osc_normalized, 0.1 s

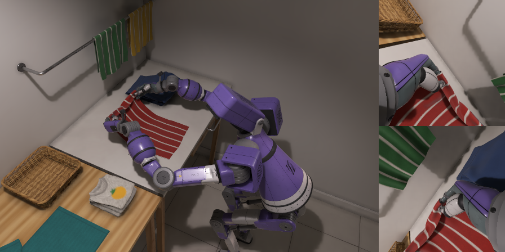R 793 -103 971, 52 81 -27, 72 -59 -38, 0, tips 15 47 122, 22 55 126, 4 51 124, -12 48 122. L 794 115 970, 52 -81 -27, -72 -58 38, 0, tips 13 -46 121, 17 -56 125, 4 -54 123, -13 -52 122. Base. Camera -8 1027 2032, 27 -67 -69, -90 -42 5

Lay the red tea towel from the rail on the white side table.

[0.034, 0.000, -0.024, -0.003, 0.005, -0.010, 1.00, 0.000, 0.000, 0.000, 0.000, 0.000, 0.000, 0.000, 0.000, 0.000, 0.000, 0.000, 0.000, 0.035, -0.003, -0.021, 0.007, 0.002, 0.008, 1.00, 0.000, 0.000, 0.000, 0.000, 0.000, 0.000, 0.000, 0.000, 0.000, 0.000, 0.000, 0.000, 0.000, 0.000, 0.000]
